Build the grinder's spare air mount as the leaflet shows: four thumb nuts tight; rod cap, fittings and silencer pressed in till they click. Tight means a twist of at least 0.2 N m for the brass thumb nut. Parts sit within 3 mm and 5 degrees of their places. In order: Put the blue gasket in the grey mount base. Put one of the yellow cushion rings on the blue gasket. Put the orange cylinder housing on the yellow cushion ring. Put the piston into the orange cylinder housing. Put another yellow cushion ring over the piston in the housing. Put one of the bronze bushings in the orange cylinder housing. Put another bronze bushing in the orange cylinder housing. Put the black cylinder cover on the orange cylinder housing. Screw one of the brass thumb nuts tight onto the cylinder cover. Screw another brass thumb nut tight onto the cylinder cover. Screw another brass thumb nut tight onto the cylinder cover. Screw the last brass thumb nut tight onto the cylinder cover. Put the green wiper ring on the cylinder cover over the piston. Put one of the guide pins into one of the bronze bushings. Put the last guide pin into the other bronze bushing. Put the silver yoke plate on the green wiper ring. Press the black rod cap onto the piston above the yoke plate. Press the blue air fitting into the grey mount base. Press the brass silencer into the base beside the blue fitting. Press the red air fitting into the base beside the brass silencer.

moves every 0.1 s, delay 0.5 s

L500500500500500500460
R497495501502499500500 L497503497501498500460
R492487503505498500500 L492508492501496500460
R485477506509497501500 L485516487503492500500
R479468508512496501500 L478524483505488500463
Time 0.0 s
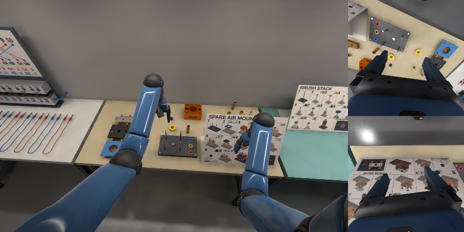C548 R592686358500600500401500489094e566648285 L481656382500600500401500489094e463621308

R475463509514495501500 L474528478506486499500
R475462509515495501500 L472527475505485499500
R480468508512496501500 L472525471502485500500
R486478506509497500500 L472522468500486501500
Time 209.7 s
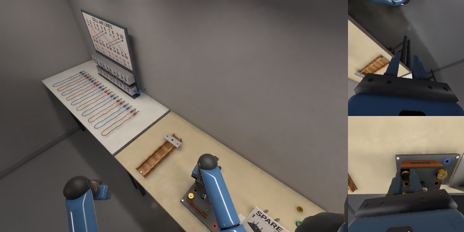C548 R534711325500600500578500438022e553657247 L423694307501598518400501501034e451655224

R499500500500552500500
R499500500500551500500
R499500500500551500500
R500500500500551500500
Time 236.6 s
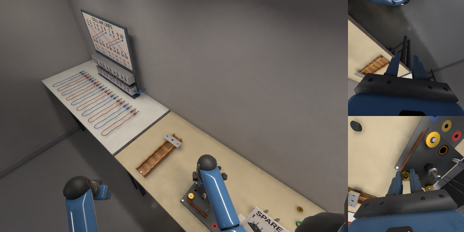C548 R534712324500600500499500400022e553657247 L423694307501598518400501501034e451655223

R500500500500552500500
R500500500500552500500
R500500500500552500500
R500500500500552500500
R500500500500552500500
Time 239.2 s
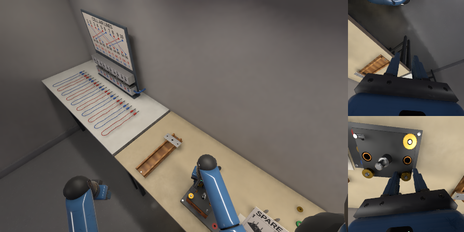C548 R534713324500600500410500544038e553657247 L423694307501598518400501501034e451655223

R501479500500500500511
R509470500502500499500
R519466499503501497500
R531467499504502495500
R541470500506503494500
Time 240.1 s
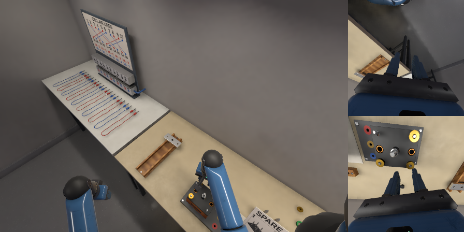C548 R540699324503600503411501545041e553657246 L424694307501598518400501501034e451655223

R550485501502502498500
R551487501502503498500
R552490501502503499500
R552491500501503500500
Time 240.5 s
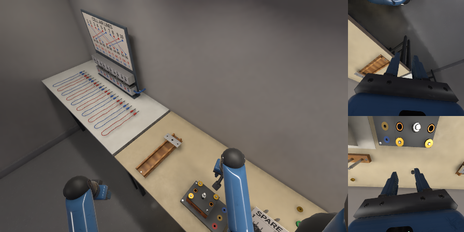C548 R560688324510599512413503549045e553656242 L423694307501598518400501501034e451655224

R551493499500503501500
R552495499499503501500
R552497499499502502500
R552499497498502503500
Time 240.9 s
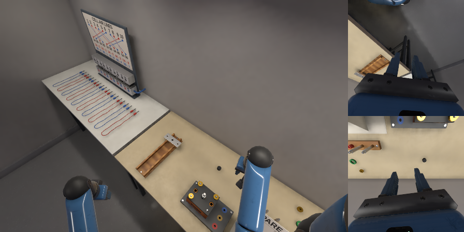C548 R582681324512598515415502552045e552657246 L424694307501598518400501501034e451655223

R551502495497503503500
R550505494497503503500
R550509492497503503500
R549512490497503503500
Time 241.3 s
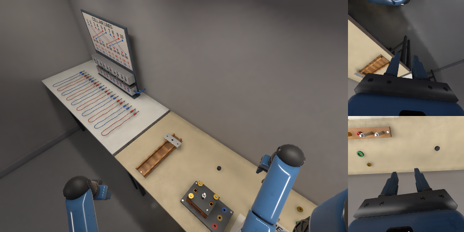C548 R604679324510598514417500555045e557656255 L423694307501598518400501501034e451655223

R546517488496503503500
R543522485496503503500
R539527483496503503500
R535532481496503502500
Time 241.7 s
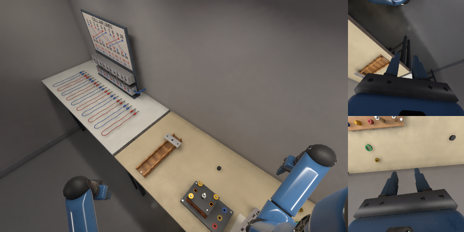C548 R627680322504599510419498559045e568654265 L423694307501598518400501501034e451655223

R528537479497503501500
R522541479498503499500
R517544480
R512546482499501498500
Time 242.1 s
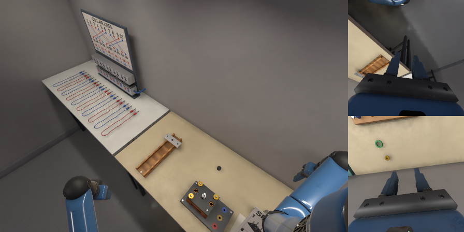C548 R646689316499600505422496562045e581650269 L423694307501598518400501501034e451655223

R507546485499501498500
R504544489500501498500
R502536494
R500525498
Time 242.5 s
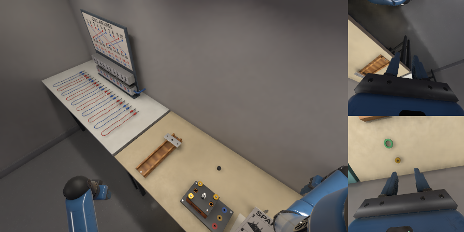C548 R658706307497600501425497566045e588647269 L423694307501598518400501501034e451655223

R500512499
hold
hold
hold
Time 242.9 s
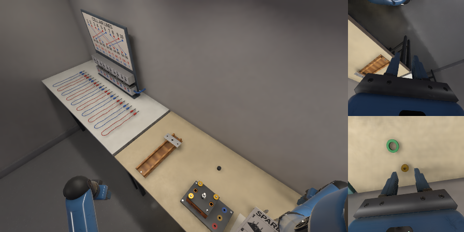C548 R661725301499600500425499567045e591646268 L423694307501598518400501501034e451655223

R501506501499501499500
R502512502
R501513501
R500511500
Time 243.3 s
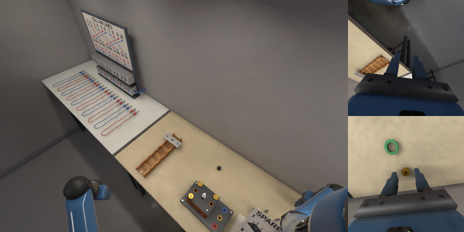C548 R661730301499600500425499567045e593645268 L423694307501598518400501501034e451655223

R499507500
hold
R500499500
R500499500500500500472
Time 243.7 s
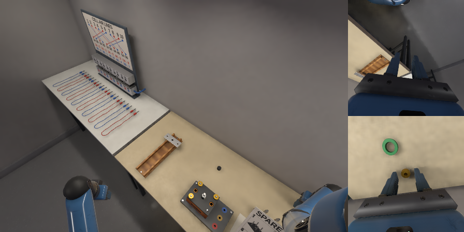C548 R661733301500600499426501567045e594644269 L423694307501598518400501501034e451655223

hold
hold
hold
hold
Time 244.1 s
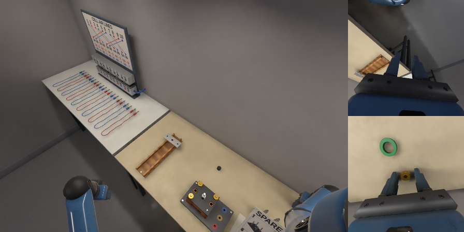C548 R661736301500600499426501567045e596643270 L423694307501598518400501501034e451655223

hold
hold
hold
R500489500500500500490
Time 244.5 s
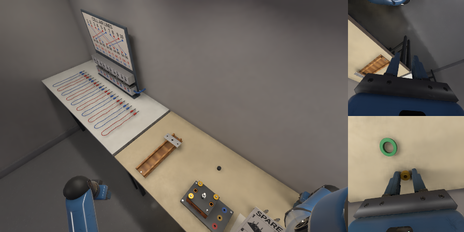C548 R661736301500600499426501567026e596643270 L423694307501598518400501501034e451655223

R500476501
R499464503501500502500
R498454507501500503500
R494449510500500503500
R491448512500500502500
R486450514501500501500
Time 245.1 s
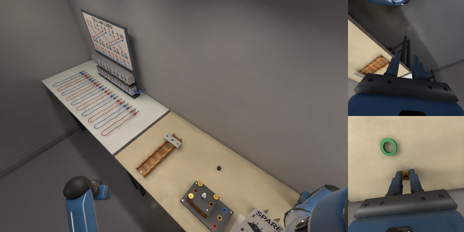C548 R661734301500600499426501567023e595644270 L423694307501598518400501501034e451655223

R480453514501500500500
R473456513501500498500
R467460512502501496500
R461466510502501494500
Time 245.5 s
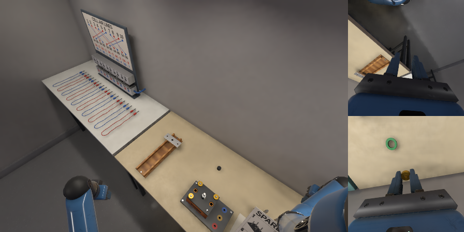C548 R660715304498600500426498567023e591646268 L423694307501598518400501501034e451655224

R456471507501500492500
R452478504501500492500
R450484502501500492500
R449489500501500492500
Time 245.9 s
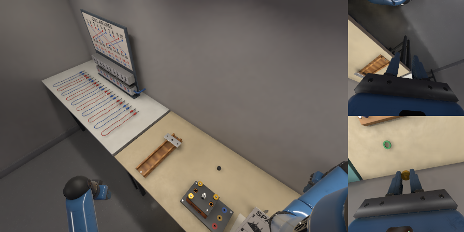C548 R652694310500600502426498567023e584649268 L423694307501598518400501501034e451655223

R448493498501500492500
R448498495500500493500
R447501494500500494500
R447504493500500496500
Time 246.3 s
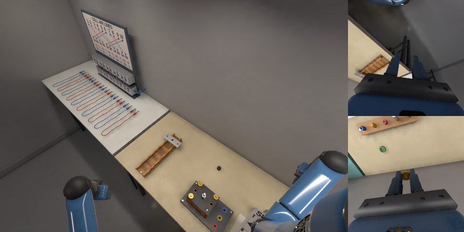C548 R633681313511599505427505568023e570654264 L423694307501598518400501500034e451655223

R448506491500500497500
R448509490500500498500
R448511489
R448514488499500502500
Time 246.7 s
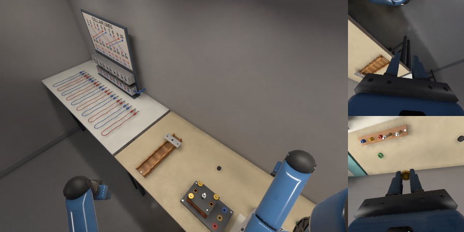C548 R611677313524597505428514568023e555657252 L423694307501598518400501501034e451655223

R448516487499500504500
R448518486499499506500
R448520486499499508500
R449523485498500511500
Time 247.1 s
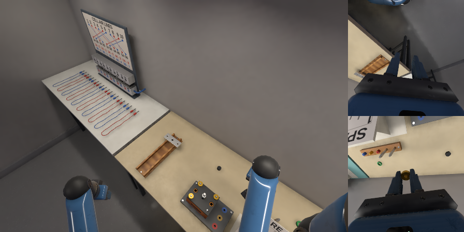C548 R587680309530595505429518568023e549656236 L424694307501598518400501501034e451655223

R451525484497500513500
R457527485497500515500
R465527487498500514500
R479524492499500510500
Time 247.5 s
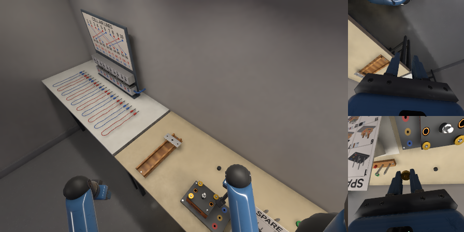C548 R564686304526596504428516567023e554653225 L423694307501598518400501501034e451655223

R492519497
R498511499
hold
R500500500
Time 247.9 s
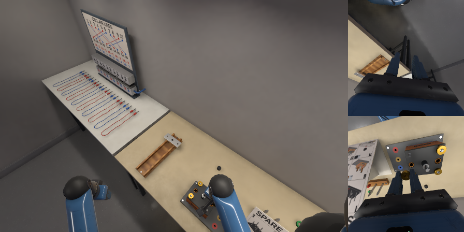C548 R544697297509600501426506567023e561652221 L423694307501598518400501501034e451655223

hold
R500500500
R500502500
R500503501
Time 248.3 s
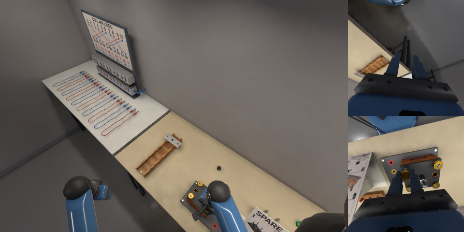C548 R538705295500600500426500567023e562651219 L423694307501598518400501501034e451655223

R500504501
R500505500
R500506500
R500505500
R500505500500500501500
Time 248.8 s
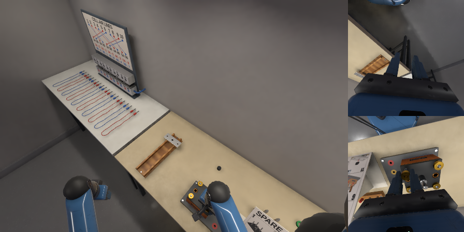C548 R538706295500600500426500567023e562651219 L423694307501598518400501501034e451655223

R500505500
R500505500
R500505500
hold
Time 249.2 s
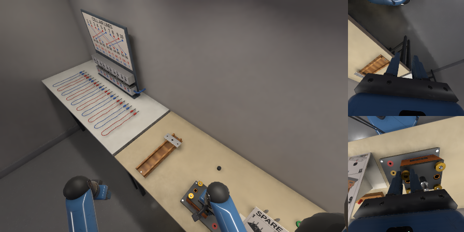C548 R538708295500600500426500567022e562651219 L423694307501598518400501501034e451655223

hold
hold
hold
R500501501500508500500
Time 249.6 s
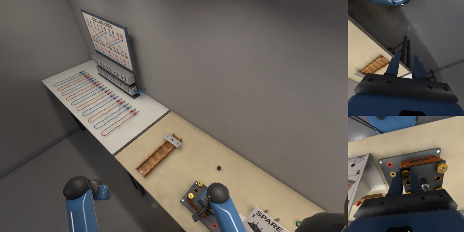C548 R538710295500600500426500567022e562651219 L423694307501598518400501501034e451655223

R500501501500519500500
R500501501500533500500
R500501501500546500500
R500501501500551500500
R500501501500552500500
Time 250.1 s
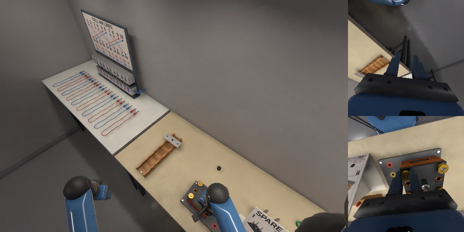C548 R538711295499600500427500568022e562651219 L423694307501598518400501501034e451655224

R500501501500552500500
R500501501500552500500
R500501501500553500500
R500501501500550500515
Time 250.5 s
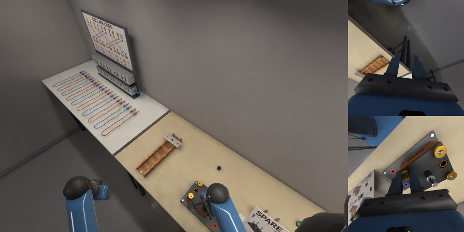C548 R538711295499600500474500597022e562651219 L423694307501598518400501501034e451655224

R500501501500537500512
R500501501500523500500
R500501501500512500500
hold
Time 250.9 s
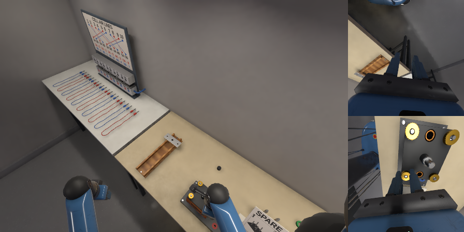C548 R538711295500600500550500586022e562651219 L423694307501598518400501501034e451655224

hold
hold
hold
hold
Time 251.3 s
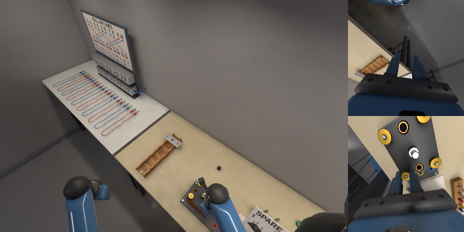C548 R538711295500600501585500553029e562651219 L423694307501598518400501501034e451655224

R500500500500492500500
R500500500500481500500
R500500500500467500500
R500499500500455500500
R500499500500450500500
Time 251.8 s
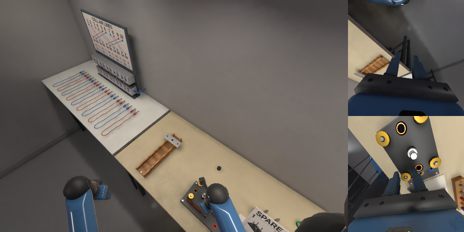C548 R538711295500600501586500552034e562651219 L423694307501598518400501501034e451655223

R500500500500449500500
R500500500500449500500
R500500500500448500500
R500500500500448500500
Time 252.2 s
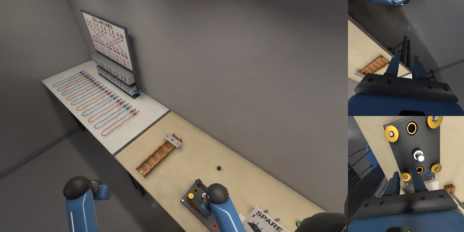C548 R538711295500600501567500574034e562651219 L423694307501598518400501501034e451655223

R500500500500449500500
R500500500500449500500
R500500500500449500500
R500500500500449500500
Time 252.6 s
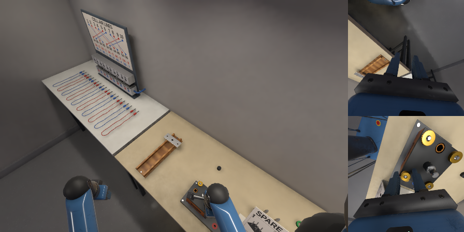C548 R538711295500600500496500600034e562651219 L423694307501598518400501501034e451655223

R500499500500448500500
R500499500500449499500
R500500500500449499500
R500500500500448500500
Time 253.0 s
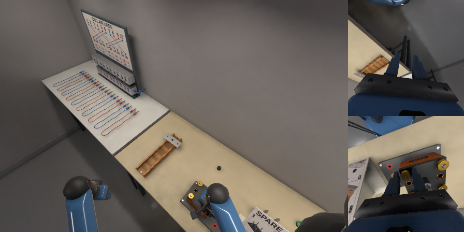C548 R538711295499600500426500567034e562651219 L423694307501598518400501501034e451655223

R501500500500449500500
R501500500500449500500
R500500500500449500500
R500500500500449500500
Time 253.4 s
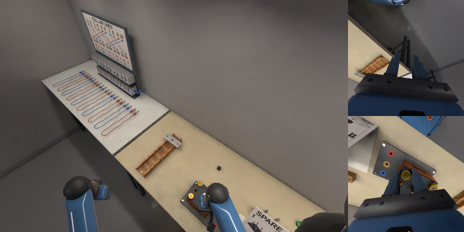C548 R538711295500600500400500496034e562651219 L423694307501598518400501501034e451655223

R500500500500448500500
R500500500500448500500
R500499500500449500500
R500499500500449500500
